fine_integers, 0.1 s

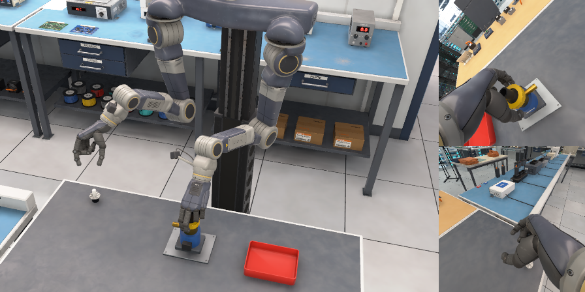R 503 -266 244, 52 24 -82, 42 -91 0, 31, tips 15 15 124, 15 78 126, 6 44 74, -10 40 66, -22 39 60. L 484 82 122, -1 0 -100, -100 -7 1, 64, tips 16 -7 124, 24 -86 126, 6 -86 125, -10 -40 66, -21 -39 60. Base. Camera 1399 536 1167, -75 -30 -60, -40 92 4
50294,-26589,24390,-28130,-6138,-8847,3069,1536,1504,12390,1517,7793,12567,604,4353,7446,-989,4030,6628,-2162,3919,5971,48371,8233,12215,22970,-21393,-71,6409,1554,-719,12438,2356,-8646,12550,632,-8610,12512,-979,-4047,6568,-2142,-3904,5964,0,0,0

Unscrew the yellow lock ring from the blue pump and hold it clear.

50290,-26599,24387,-28138,-6135,-8846,3099,1533,1445,12438,1508,7811,12568,601,4328,7473,-1070,4031,6630,-2140,3869,5924,48436,8347,12162,17870,-25726,71,6430,1584,-687,12439,2356,-8660,12550,630,-8698,12514,-983,-4067,6572,-2079,-3897,5914,-7,-2,-1
